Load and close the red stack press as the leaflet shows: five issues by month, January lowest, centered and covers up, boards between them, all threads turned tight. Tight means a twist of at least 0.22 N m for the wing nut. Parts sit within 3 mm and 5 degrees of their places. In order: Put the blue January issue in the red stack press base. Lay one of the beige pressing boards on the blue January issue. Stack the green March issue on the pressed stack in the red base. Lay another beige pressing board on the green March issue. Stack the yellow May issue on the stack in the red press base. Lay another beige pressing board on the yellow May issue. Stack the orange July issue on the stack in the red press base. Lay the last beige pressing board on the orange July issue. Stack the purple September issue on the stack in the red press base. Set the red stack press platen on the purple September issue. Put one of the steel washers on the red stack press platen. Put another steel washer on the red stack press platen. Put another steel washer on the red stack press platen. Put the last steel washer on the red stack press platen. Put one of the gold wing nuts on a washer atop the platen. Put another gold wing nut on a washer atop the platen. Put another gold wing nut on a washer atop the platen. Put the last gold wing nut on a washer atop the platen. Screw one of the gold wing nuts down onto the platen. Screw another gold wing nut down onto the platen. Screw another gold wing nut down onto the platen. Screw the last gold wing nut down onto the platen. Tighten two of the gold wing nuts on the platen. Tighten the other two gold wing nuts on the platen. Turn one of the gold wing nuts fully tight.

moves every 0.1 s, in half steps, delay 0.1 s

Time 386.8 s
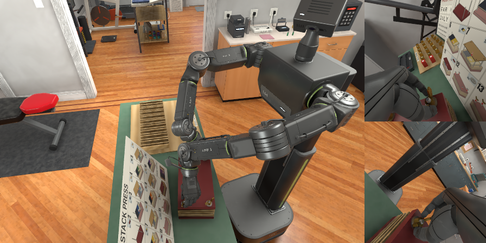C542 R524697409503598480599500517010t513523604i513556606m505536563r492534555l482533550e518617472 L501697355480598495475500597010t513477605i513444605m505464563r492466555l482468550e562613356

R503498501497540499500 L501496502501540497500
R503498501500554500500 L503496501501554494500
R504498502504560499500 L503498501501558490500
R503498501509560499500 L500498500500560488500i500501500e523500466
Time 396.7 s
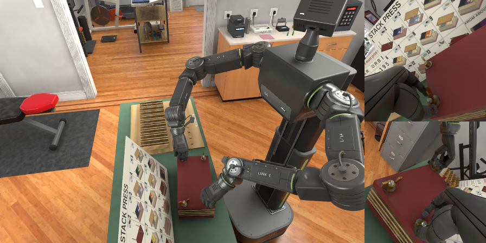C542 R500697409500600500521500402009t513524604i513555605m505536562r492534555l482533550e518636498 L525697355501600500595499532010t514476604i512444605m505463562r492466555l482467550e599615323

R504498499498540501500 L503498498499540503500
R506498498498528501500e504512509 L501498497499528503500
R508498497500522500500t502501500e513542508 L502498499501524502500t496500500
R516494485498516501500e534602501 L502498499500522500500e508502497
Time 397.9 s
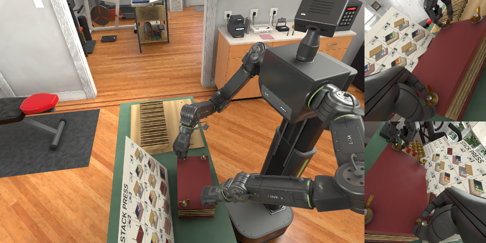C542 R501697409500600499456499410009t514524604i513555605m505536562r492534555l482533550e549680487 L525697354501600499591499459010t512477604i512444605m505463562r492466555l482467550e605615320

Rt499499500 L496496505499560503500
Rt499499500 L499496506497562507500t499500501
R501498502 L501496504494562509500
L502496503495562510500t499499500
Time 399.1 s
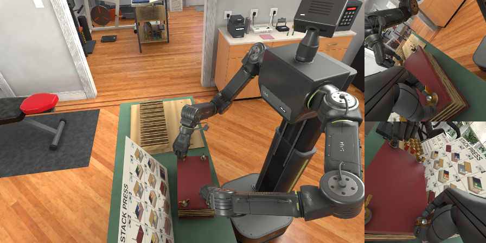C542 R501697409500600499454499411010t513523604i513556605m505536562r492534555l482533550e551682486 L524697354482598499507500400011t513477605i512444605m505463562r492466555l482467550e601627323

L504498502501558504500i501501500
L501498502501542502500e462496518
L501498502500522500500
Lt499499500i500501499
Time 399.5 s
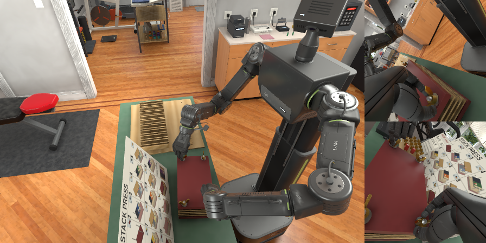C542 R500697409500600499454499411010t513523604i513556605m505536562r492534555l482533550e551682486 L524697355480598506477501403011t512477604i513444606m505463562r492466555l482467550e595628326

Lt499499500
hold
hold
L502498503498510501500t501495499i501505499m500500499
L504498502498522501500t501490498i501510498m500500497r500500498l500500498
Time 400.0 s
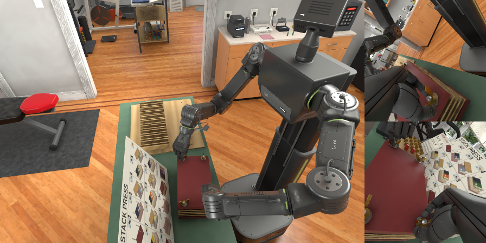C542 R501697409500600499454499411010t513523604i513556605m505536562r492534555l482533550e551682486 L524697354480598506476500403010t512477604i513444605m505463562r492466555l482467550e594628326

L504498502498528501500t501487496i502513496
L503498501499530498500t500492498i501509498m500500497r500500497l501500498
Lt499498500i501506499m500500497l501500498
L503498501500512500500t499500500i501505499r500500498
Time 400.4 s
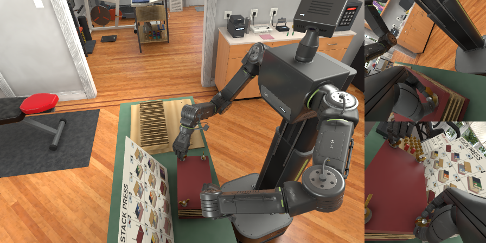C542 R501697409500600499454499411010t513523604i513556606m505536562r492534555l482533550e551682486 L525697355480598508463500407001t514469603i513447604m505463560r492466553l482467548e591628328

Lt499501500i501503499m500500497r500500498l500500498
Lt499503500i501502499
Lt499503501m500500499r500499499l500499499
Lt499503501i500501500m500500502r500499500l500499501
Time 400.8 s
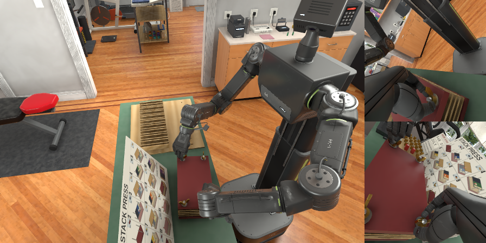C542 R500697409500600499454499411010t513523604i513556606m505536562r492534555l482533550e551682486 L524697355481598509458500409005t514472603i513446605m505463556r492466551l482467546e590628328

R501498502500496500500 L503498501500494500500t500501500i500501500m500500501l500500501
R501498502500486500500e480484513 L503498501499482498500t500498499m500500499r500501500l500501500
R501496502500470500500t500498500i500501500e458470527 L501498502499464498500t500499499i500499500m500500499r500501500
R501496502500452500500e439456535 L501498502498446497500
R501494502500442500500i500502500e429446534 L502492503499436496500
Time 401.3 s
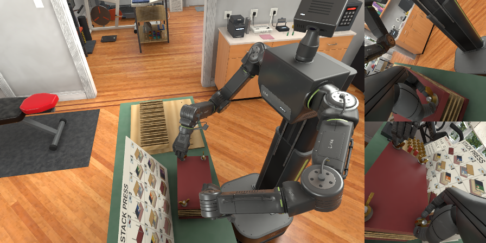C542 R501697409500600500461499408011t513523604i513556605m505536562r492534555l482533550e548680488 L525697355481598507466500406005t514472603i513445605m506463556r492467551l482467546e591628327

R501488502502440499500e429438527 L499482503499434496500t500501500i500499500
R501478504502452499500i499500500e437440524 L499474503501434494500i500500499
R499466510499472498500e449446524 L501470504503432491500t500503501i500501500m500500502r500500501l500500501
R501460516499492498500t500504499i500496499e464458528 L502470506506426487500t500503501i500501500r500499503l500500502
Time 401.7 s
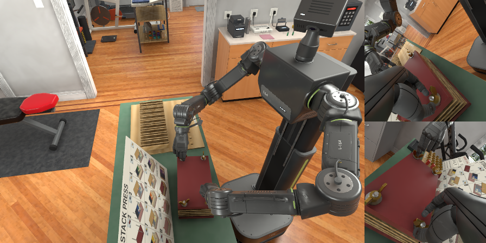C542 R501695408499600501493501400013t513521604i513557606m505536562r492534555l482533550e537670493 L524695354483599499504499400006t513473603i513444605m506463556r492467551l482467546e599625323

R502464518499510498500t500509498i501492498m500500498r500500499l500500498e473466532 L503476508509416485500t499504501i500500501l500500503
R503474515500514500500t499501500i500499500m500500501r500499500l500500499e481474526 L502482506511408483500t499501501m500500505r499499503l500500503
R502486511500512500500t500498501m500500501l501500500 L500484507512404485500t499502501
Rt500496501r500500501l500500501 L499488506508402487500
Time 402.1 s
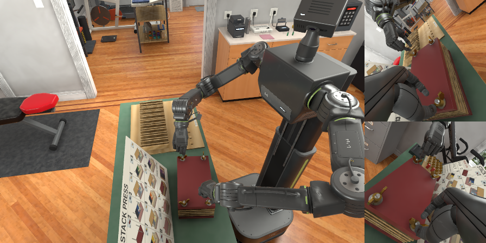C542 R501690411500600500493500400005t513527603i513552604m505536561r492534555l482533549e532664499 L525691355493600496550500414010t513476604i513444605m506464559r492466554l482467549e605620321

L502492506506402491500e514462496
L503494508505402497500e514484496
L503496508504402499500
L500496507501400502500
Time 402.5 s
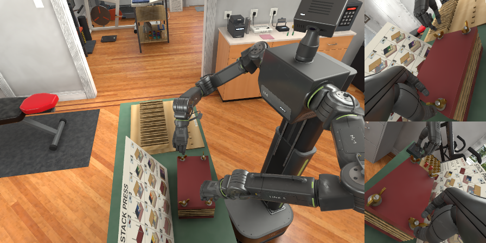C542 R501689411500600501490501400010t513523604i512555605m506536563r492534556l482533550e531663500 L525690355502600499589498455011t512477605i513444606m506464562r491466555l482467550e608614320

L498496504501398504500
L498496504501398504500
L498496504501398504500e457522514
L499498503499398503500e441510519
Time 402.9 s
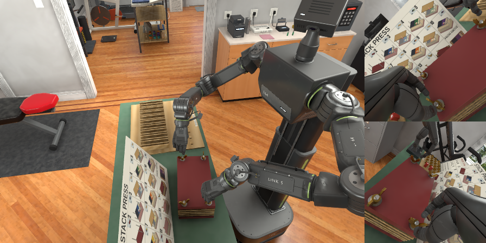C542 R501689411500600501490501400010t513523604i512555605m506536563r492534556l482533550e531663500 L525689356501600501599499513011t512477605i513444606m506464562r491466555l482467550e607618320

L501498504501400504500
L503498505503400505500e424492533
L503498505507400510500e419468536
Re502492499 L505498504506402513500e410436549
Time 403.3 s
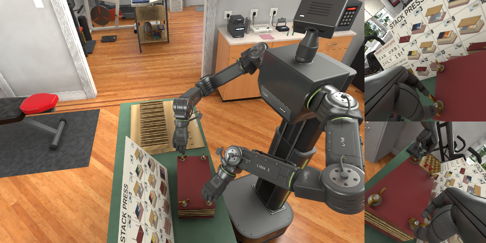C542 R501689411500600501490500400010t513523604i512555605m506536563r492534556l482533550e531664500 L525689357498600503575500566011t512477605i513444606m506464562r491466555l482467550e598620323

L507500503505404516500e408422560
L506498501504414514500e419424562
L504496499503430512500e440446551
L504496499503452508500e460466538
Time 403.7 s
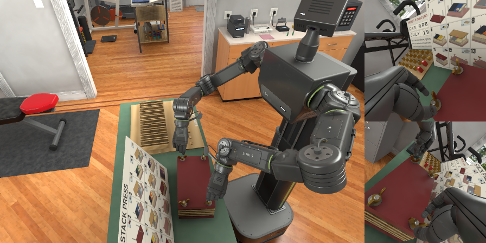C542 R501689411500600501490501400010t513523604i512555605m506536563r492534556l482533550e531663500 L525690357487599504529500596011t512477605i513444606m506464562r491466555l482467550e584608332

hold
L504498499500490500500
L503498501
hold
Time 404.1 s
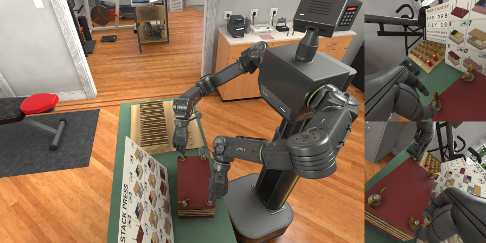C542 R501689411500600500490500400010t513523604i512555605m506536563r492534556l482533550e531663500 L525689357482598502508499600011t512477605i513444606m506464562r491466555l482467550e579604336

hold
R502508496 L499508496499508498500
R501516490498498501500 L501516490499516496500
R501526487 L500526486498518494500
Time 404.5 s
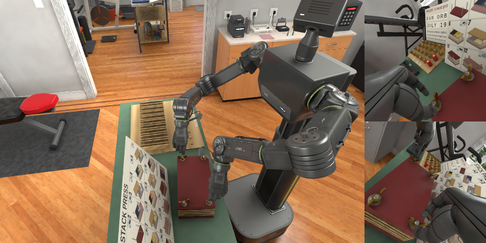C542 R501690411500600500490500400010t513523604i512555605m506536563r492534556l482533550e531663500 L525690357483599502511500599011t512477605i513444606m506464562r491466555l482467550e579604337

R501532487 L501532487499518496500
R503532493 L502532492
R502526499 L502526499
R501516502500500500500 L503516501
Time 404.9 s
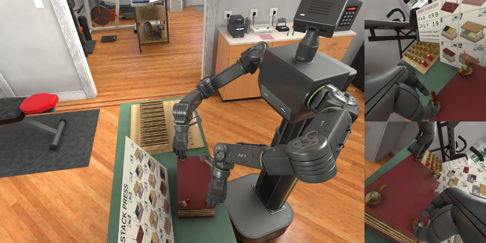C542 R500695409500600500491500400010t513523604i512555605m506536563r492534556l482533550e532665498 L525695355486599503520499598011t512477605i513444606m506464562r491466555l482467550e580607335

hold
hold
hold
R503500501500520500500 L501500502498520497500
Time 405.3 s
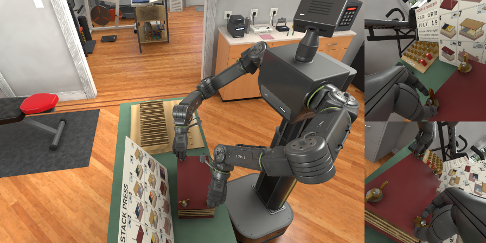C542 R500697409500600500491500400010t513523604i512555605m506536563r492534556l482533550e533666498 L525697355486599503520500598011t512477605i513444606m506464562r491466555l482467550e579608335

R503498498500540500500e531534485 L501500502495540492500e507486496
R505496497500554500500e577578450 L501498502493554490500
R504496499500556500500e608596417 L503498501495558489500e527500480
R503502505500542500500e592572428 L503498501495560489500e539520468
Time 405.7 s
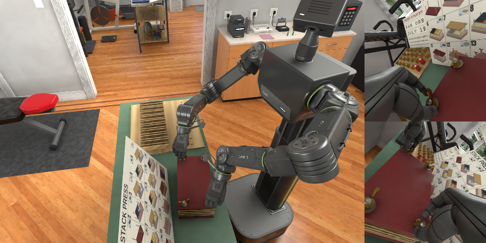C542 R500696408500600499470499405010t513523604i512555605m506536563r492534556l482533550e538671495 L524697355491600503541501591011t512477605i513444606m506464562r491466555l482467550e581606335

R502504506502524499500 L502498499493560490500e547528462
L502498499492560491500e550532463
L500498500493560493500t497499499e549536468
L501500502495560496500t496498499i500501500e558534465
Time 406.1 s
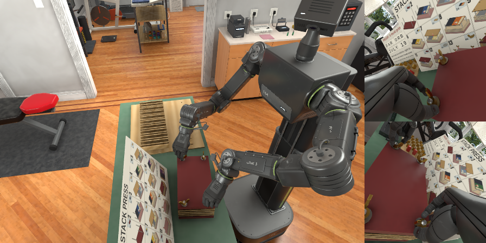C542 R500697409501600500457500410010t513523604i512555605m506536563r492534556l482533550e549680487 L524697355499600501571500571012t516478605i513444606m506464562r491466555l482467550e587610329

L503500501497560499500t495498499e559538466
L503498498498560501500t494498499
L503498498501560502500i500502499e551516476
L503498498501560502500t493498499e546512482
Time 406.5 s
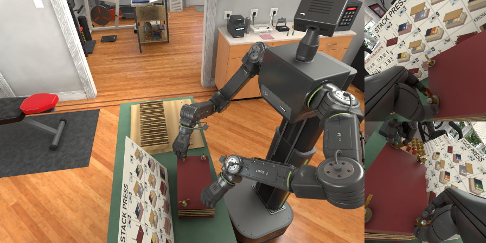C542 R501697409500600500457500410010t513523604i512555605m506536563r492534556l482533550e549680486 L525697355500600499591500542011t516477604i512443606m506464562r491466555l482467550e597615324

L502498499501562502500t492498499
L502498496501562502500t494499500e529500490
L502498496500560500500t497495499i501507499m500500499e525500491
L502498496500560500500t498490497i502511497m500500497r500500498l501500498e519502492
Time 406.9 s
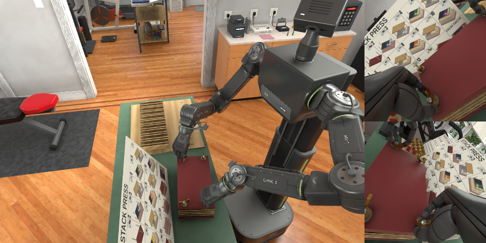C542 R500697409500600500457500410010t513523604i512555605m506536563r492534556l482533550e549680486 L525697355500600500600500506010t516476604i512444605m506463562r491466555l482467550e603616321

Re498498497 L501498497500560500500t498488496i503514496e508496497
Re500500500 L502498499501560502500t497491497i502510497m500500497r500500498e500492500
L500496500501560502500t496494499i501507499m500500497r500500498l501500498e497500499
L498496501501560502500t495496499r500500498e500516500
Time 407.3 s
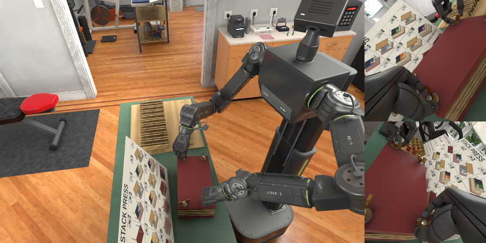C542 R501697409500600500457500410010t513523604i512555605m506536563r492534556l482533550e549680486 L525697354500600499596500471005t519473603i513447605m506463559r491466553l482467548e606616320

L498496501501560502500t495497500i501506499m500500497r500500498l501500498
L501496502499560503500t494497500i501505499r500500498l500500498
L501496502499560503500t494498500i501504499r500499498l500499499
L502498503498548504500t494499500i501503500m500500501r500499499
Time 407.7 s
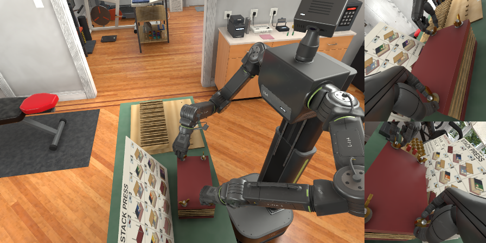C542 R501697409500600500457500410010t513523604i512555605m506536563r492534556l482533550e549680486 L525697354499600499580500440006t519473604i513446605m506463556r491466551l482467546e606619320

L502498503498536504500m500500502r500499501l500499501
L502498503498526504500t494500500m500500503r500500502l500500502
L502498503498522504500t494502500i501501499
L502498503498522504500i500500499m499500503r500501502l500501502
